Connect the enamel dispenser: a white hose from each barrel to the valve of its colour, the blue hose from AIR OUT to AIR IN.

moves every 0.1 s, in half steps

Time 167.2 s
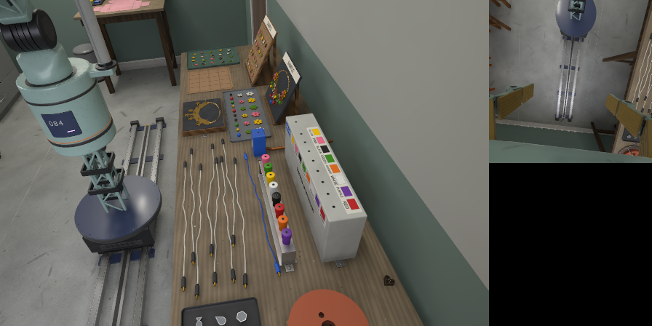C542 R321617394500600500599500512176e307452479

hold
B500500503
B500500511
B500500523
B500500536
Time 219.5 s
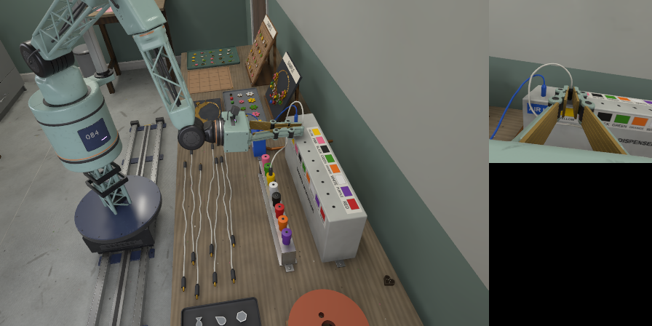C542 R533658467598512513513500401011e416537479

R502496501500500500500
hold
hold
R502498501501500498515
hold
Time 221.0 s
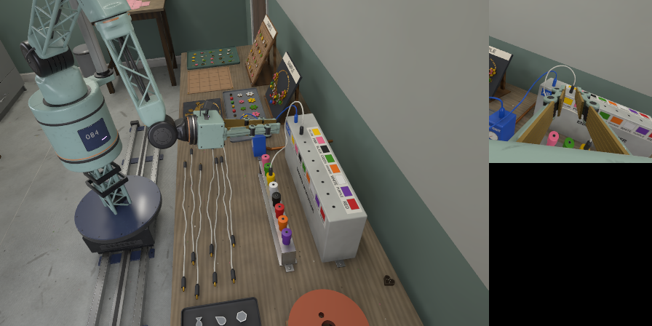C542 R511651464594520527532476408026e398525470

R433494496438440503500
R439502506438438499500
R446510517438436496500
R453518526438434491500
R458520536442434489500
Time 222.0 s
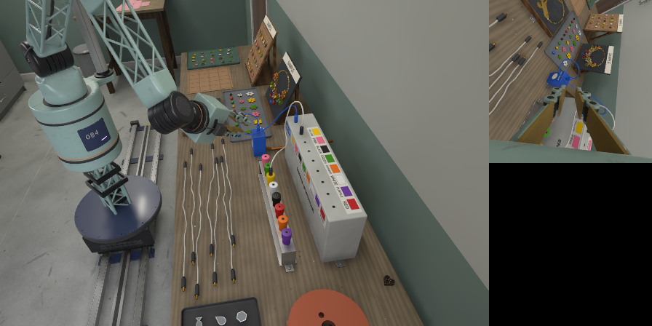C542 R487659477543562565554424536026e394517474

R476530549453424477500
R475530550456422476500
R473528549457422475500
R473530549460420474500
R474528552461420475500
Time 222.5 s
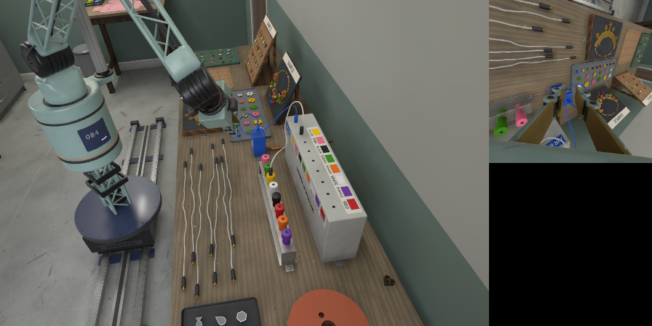C542 R481666490517580558493442581026e400513487

R475530550463418476500
R472528551465416477500
R472530551468416476500
R472530551469416477500
R471530550471414478500
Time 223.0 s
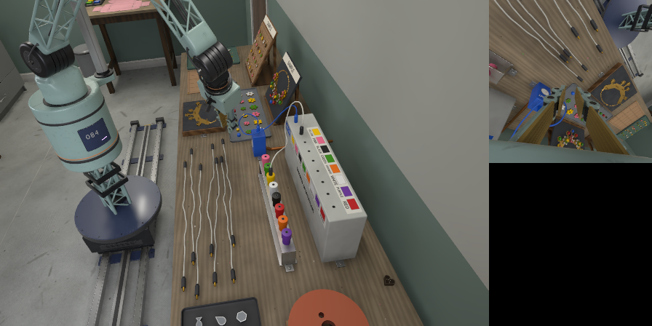C542 R474674503501592538425475562026e405506506

R473536549473414479500
R473544549474412480500
R473552547474414480500
R478562541479432485500
R483566534486454492500
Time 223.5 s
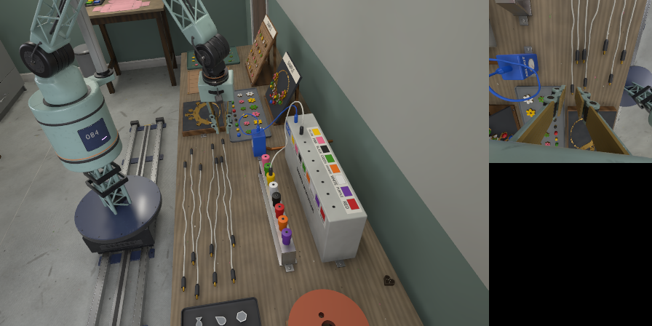C542 R467687516498599515400499495026e409504522

R490560522493476496500
R495546513
R497526505
R499512502
hold
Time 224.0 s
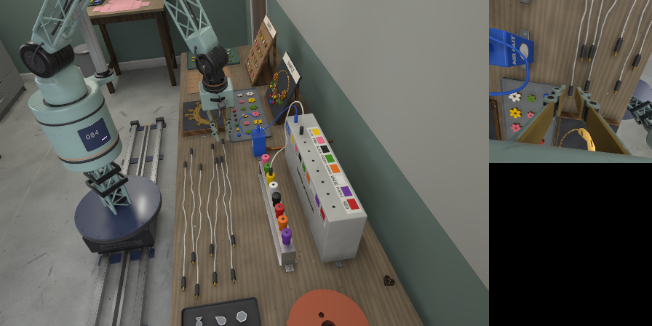C542 R465697519498599512401500484026e414509524

hold
hold
hold
R499514502
R498530503
R498536503499502502500
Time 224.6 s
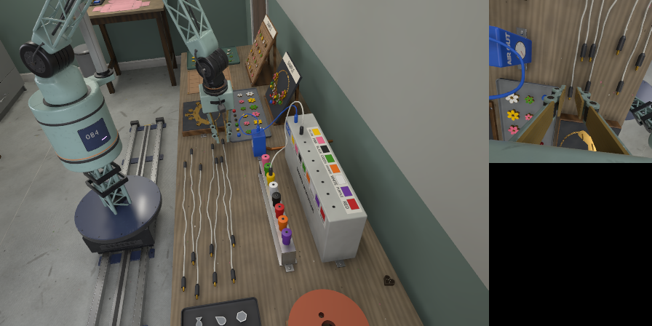C542 R465701519498599512401500485026e416511524

R498528503
R499516502500500500500
R500510500500500500474
R500504500
hold
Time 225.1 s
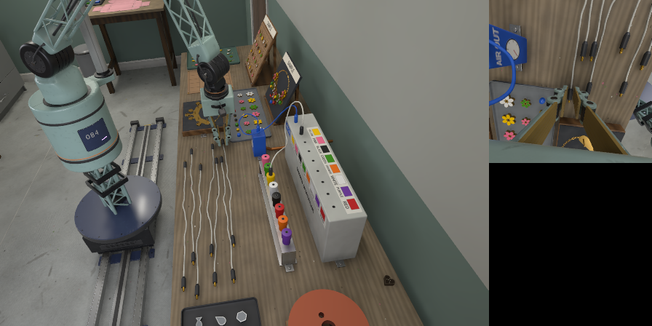C542 R465705520498599512401499486012e419514524

hold
hold
hold
R500496500
R500474500
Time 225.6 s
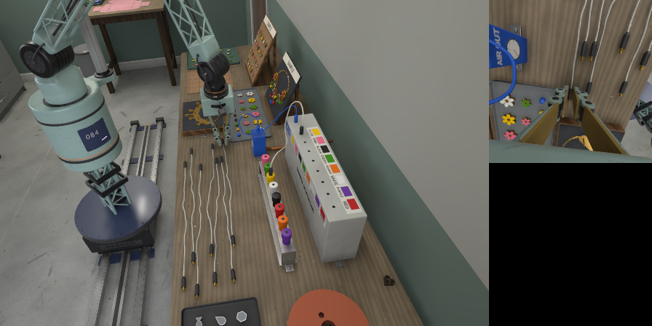C542 R465704520498599512401499486011e419514524

R501448498502508501500
R503426495507534509500
R505422487516560516500
R508432479521578524500
R511444474524586526500
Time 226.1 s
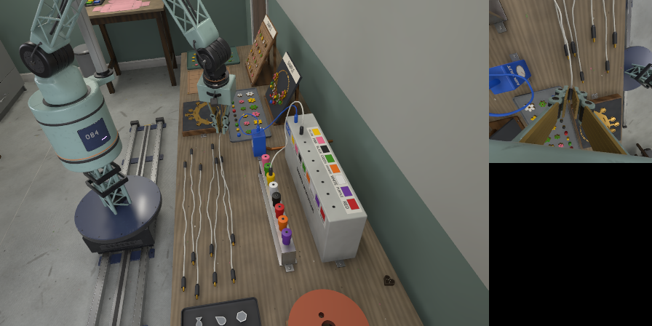C542 R466686517495597523405488530011e410506521

R514456469526588527500
R515460462526586527500
R517466459528586528500
R517472455527584530500
R519478451529584529500
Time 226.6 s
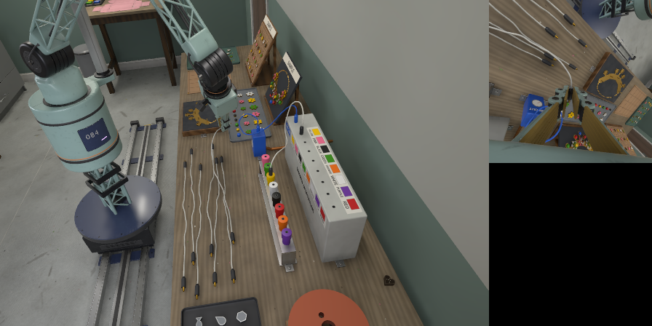C542 R471677506498588547458457580011e407510504

R520482449531582530500
R519488448533582531500
R520488447535580532500
R520490447536578530500
R521490448538576529500
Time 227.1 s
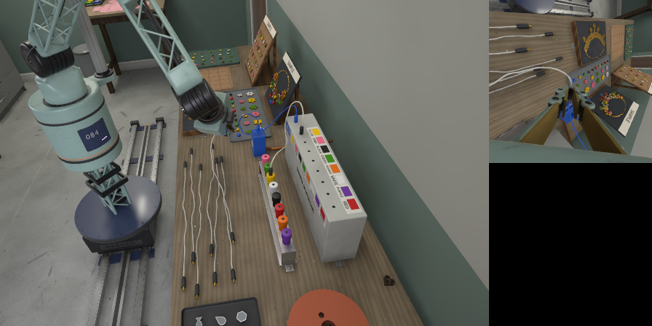C542 R475673493515573566531433567011e403518484

R520492447540576530500
R520490447543574530500
R519490448546572529500
R519492448548570528500
R519490448552568526500
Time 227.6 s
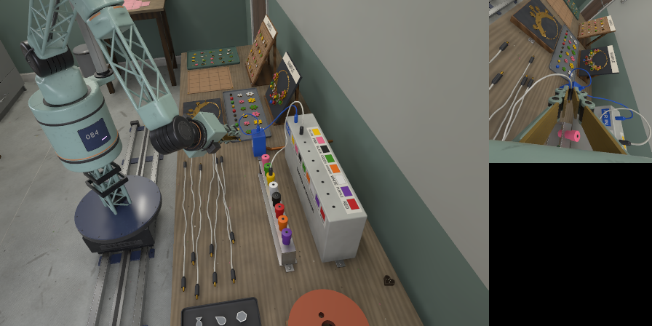C542 R480670480543554573575435504011e397527466

R519490448553566524500
R518490450556564523500
R518492450558562520500
R521494452560558517500
R527494453564556514500
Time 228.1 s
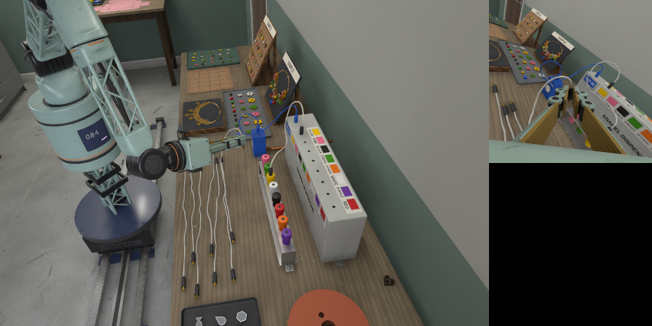C542 R486668467572529563569466436011e391535453

R540500456563552511500
R552508459560548508500
R564516475542534504500
R565522492523522500500
R553524505510510499500
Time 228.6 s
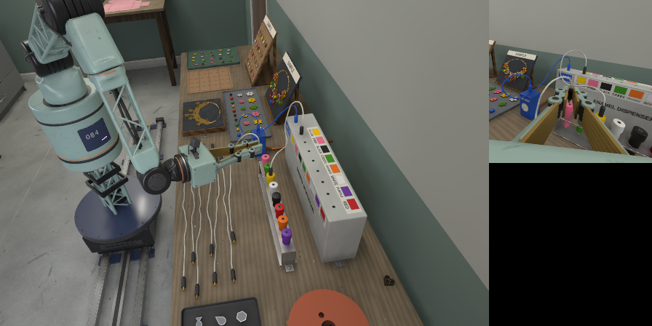C542 R500670460587512547548500412011e398548450

R538520511
R520512509
R509504505
R501502503499502502500
hold
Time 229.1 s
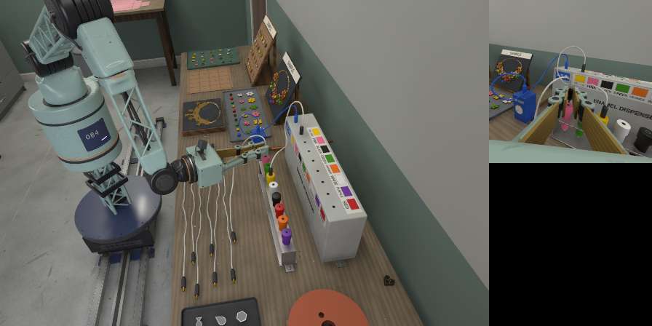C542 R504673461588512546546500411011e402551451

hold
hold
R502504501
R502510501
R502516501
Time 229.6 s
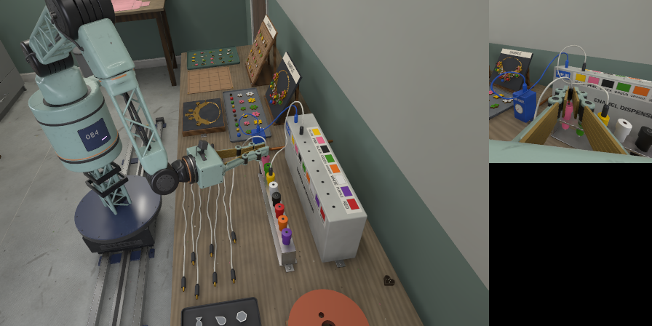C542 R504674462588512546546500411011e402552451

R500518500
R500520500497500501500
R502524501
R502528501497500505500
R502532501498500508500
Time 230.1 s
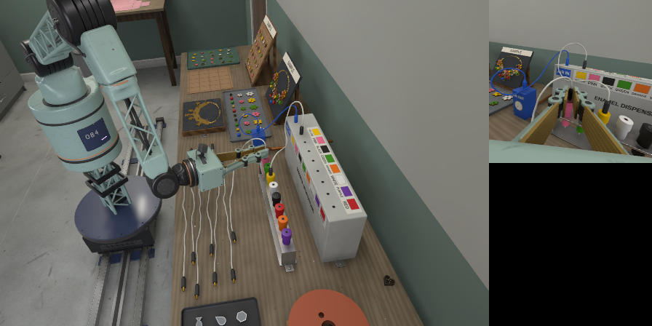C542 R504676461588511546546499411011e403555450

R503536502497500510500
R503540502
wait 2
R503532502
hold
R503526502
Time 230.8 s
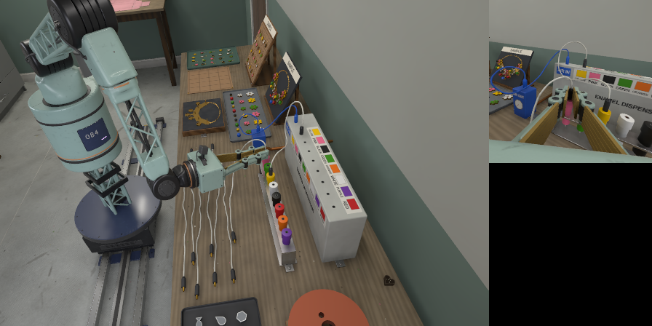C542 R504678461588511546547500412011e403557450

R502514501497502505500
R502506501498502503500
R502500501499500502500
R502496501
hold
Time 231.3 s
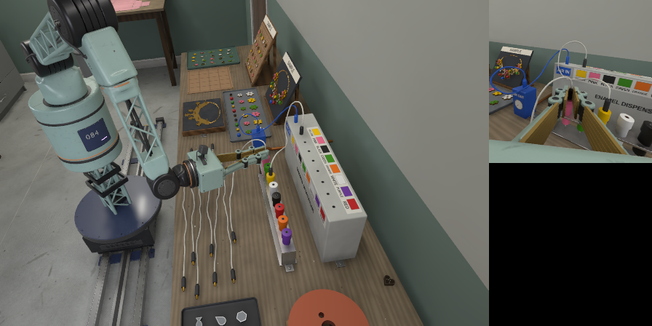C542 R504678461588512546546500411011e403556450

hold
R502496501501500498515
hold
hold
hold
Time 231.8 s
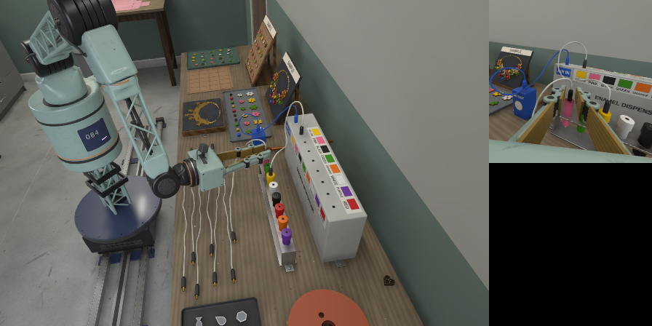C542 R504677462588512546546500411026e403555450

R488498493
R468490484
R446476470496498502500
R432464462490492506500
R433454456479480513500
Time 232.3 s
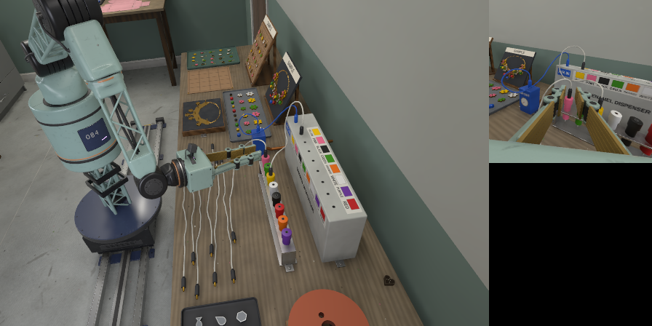C542 R494673456587514547547498412026e395549447

R446450450465468521500
R463464441453460528500
R476488430450458531500
R487512423448460530500
R493522422448460530500
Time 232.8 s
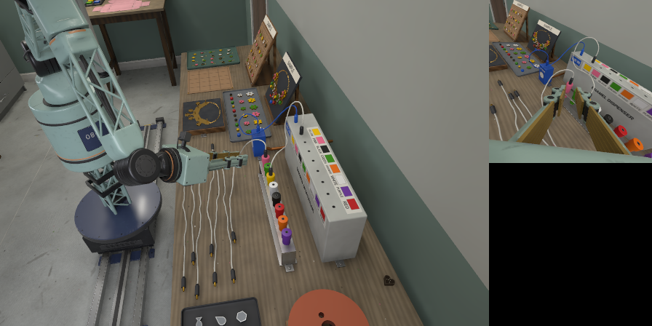C542 R484667441563551559575482436026e385533450

R496526424448460530500
R500528426445462530500
R499530427446462529500
R499530430446462529500
R498536429443462529500
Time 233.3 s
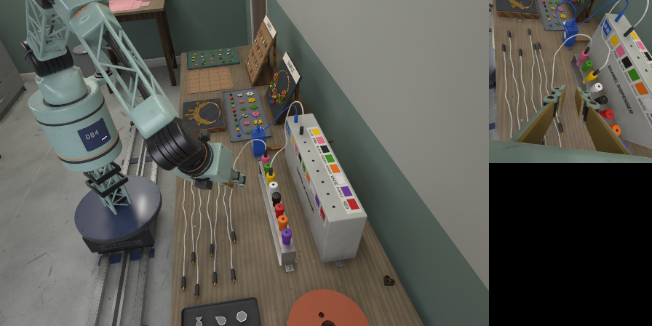C542 R483673422526585545596483476026e394536456

R497538433443462529500
R497542438443462529500
R497552442443462529500
R497560454451466525500
R497566466464474518500
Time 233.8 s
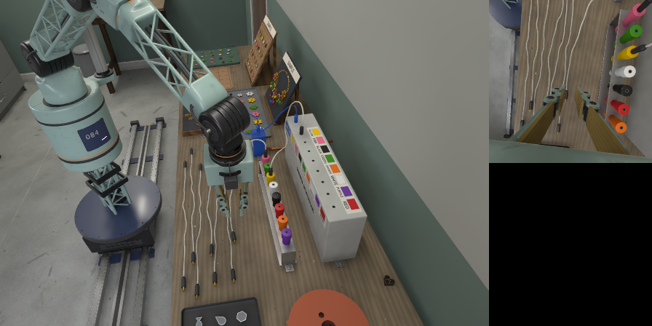C542 R482685407495600508599504513026e408541466

R495564476475486511500
R495552485485494505500
R496534495
R499518497
R500506500
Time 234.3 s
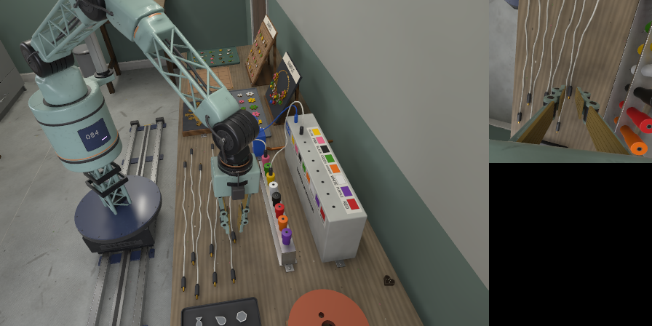C542 R481697403490599497598510518026e413547467

hold
hold
hold
R498514499
R497530498
